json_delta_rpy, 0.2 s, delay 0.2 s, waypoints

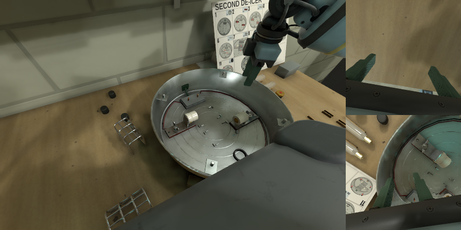R 431 -417 128, 1 0 -100, -79 61 -1, 40. L 342 412 149, 0 -1 -100, 0 -100 1, 110. Base. Head -26 52. Camera 192 -33 414, 56 -27 -78, -43 -90 0

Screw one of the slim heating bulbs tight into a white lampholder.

{"right": {"position": {"x": 5.3, "y": -108.5, "z": -19.4}, "rotation": {"roll": -0.3, "pitch": 0.1, "yaw": 28.9}}, "left": {"position": {"x": 0.1, "y": 0.1, "z": -0.1}, "rotation": {"roll": 0.7, "pitch": 0.0, "yaw": 0.0}}, "base": {"forward": -0.1, "left": -0.1, "turn_left": 0.0}, "head": {"pan": 0.1, "tilt": 0.0}}
